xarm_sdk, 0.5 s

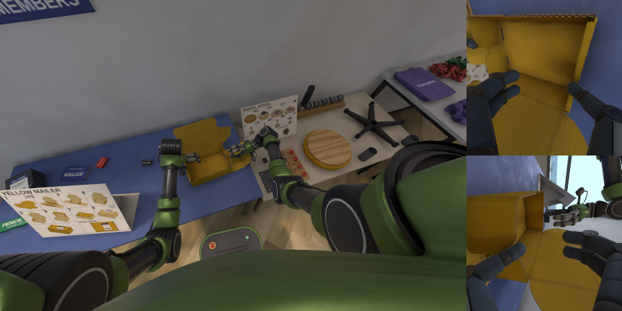R 539 -83 110, -15 98 -11, -14 9 99, 46, tips 0 -32 129, 12 31 130, -12 32 131. L 526 123 114, 20 -42 -89, -11 89 -44, 68, tips 0 42 143, 12 -43 145, -12 -42 144. Base. Camera 96 -15 903, 48 -10 -87, -20 -98 0
right.set_servo_cartesian([538.8, -83.4, 109.9, 96.5, 7.0, -170.6])
right.set_gripper_position(313)
right.move_thumb(0.0, -32.0, 129.0)
right.move_index(11.5, 31.3, 130.5)
right.move_middle(-11.5, 31.8, 130.6)
left.set_servo_cartesian([525.9, 122.6, 114.2, -153.4, 7.8, -169.2])
left.set_gripper_position(455)
left.move_thumb(0.0, 42.0, 143.5)
left.move_index(11.5, -42.8, 144.7)
left.move_middle(-11.5, -42.4, 144.1)
base.move(0.0, 0.0, 0.0)

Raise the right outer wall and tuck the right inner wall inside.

right.set_servo_cartesian([535.2, -72.8, 73.1, 108.8, 9.9, -170.6])
right.set_gripper_position(303)
right.move_thumb(0.0, -33.1, 130.1)
right.move_index(11.5, 29.8, 130.5)
right.move_middle(-11.5, 29.8, 130.6)
left.set_servo_cartesian([524.4, 121.8, 106.4, -152.4, 7.3, -169.1])
left.set_gripper_position(539)
left.move_thumb(0.0, 54.3, 143.6)
left.move_index(11.5, -42.7, 144.8)
left.move_middle(-11.5, -42.7, 144.3)
